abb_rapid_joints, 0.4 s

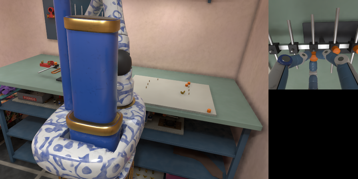R joints -27 28 17 102 -11 52 -5, 411 294 132, 0 -1 -100, 58 81 -1, 12, tips 0 -13 147, 13 8 146, -13 7 146. Torso joints 532. Base. Camera -657 -234 500, 89 20 -41, 24 -97 6
MoveAbsJ [-26.6,27.6,17.4,102.1,-10.9,52.0,-5.4], vmax, fine, tool0;
g_MoveTo 12.2;
Set_thumb [0.0,-12.9,146.5];
Set_index [12.9,7.6,146.2];
Set_middle [-12.6,7.0,146.3];
Set_torso [532.4];
Set_base [0.0,0.0,0.0];

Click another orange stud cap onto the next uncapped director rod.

MoveAbsJ [-27.2,28.4,17.0,103.0,-11.7,50.5,-4.6], vmax, fine, tool0;
g_MoveTo 0.0;
Set_thumb [0.0,-2.3,141.4];
Set_index [0.0,1.2,139.2];
Set_middle [0.6,-0.5,138.7];
Set_base [0.0,-0.1,0.0];
